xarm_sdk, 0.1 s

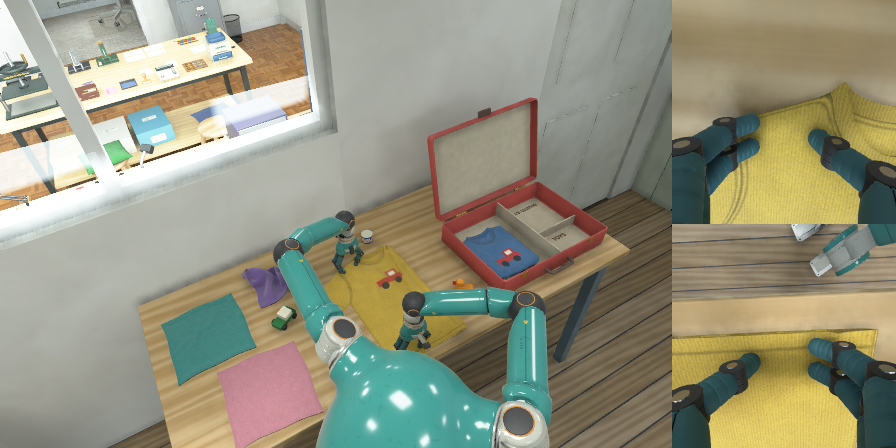R 318 131 18, 1 1 -100, -87 49 0, 40, tips 0 -29 146, 12 29 147, -12 28 147. L 526 502 18, 0 0 -100, 88 -48 0, 41, tips 0 30 146, 12 -28 147, -12 -29 146. Base. Camera -453 -215 1334, 59 45 -67, 54 -83 -9
right.set_servo_cartesian([317.9, 131.1, 18.2, -179.7, 0.5, -119.0])
right.set_gripper_position(273)
right.move_thumb(0.0, -29.1, 145.8)
right.move_index(11.5, 28.6, 146.6)
right.move_middle(-11.5, 28.4, 146.7)
left.set_servo_cartesian([525.9, 501.6, 17.8, -180.0, -0.1, 61.1])
left.set_gripper_position(277)
left.move_thumb(0.0, 29.7, 145.6)
left.move_index(11.5, -28.4, 146.9)
left.move_middle(-11.5, -28.8, 146.4)
base.move(0.0, 0.0, 0.0)

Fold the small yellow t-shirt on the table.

right.set_servo_cartesian([319.0, 130.7, 14.9, -179.3, 0.3, -119.0])
right.set_gripper_position(210)
right.move_thumb(0.0, -23.6, 145.6)
right.move_index(11.5, 23.5, 146.5)
right.move_middle(-11.5, 23.4, 146.6)
left.set_servo_cartesian([525.4, 502.6, 14.9, -179.9, 0.0, 61.2])
left.set_gripper_position(213)
left.move_thumb(0.0, 25.4, 145.6)
left.move_index(11.5, -22.6, 146.9)
left.move_middle(-11.5, -24.0, 146.4)
base.move(0.0, -0.2, 0.0)
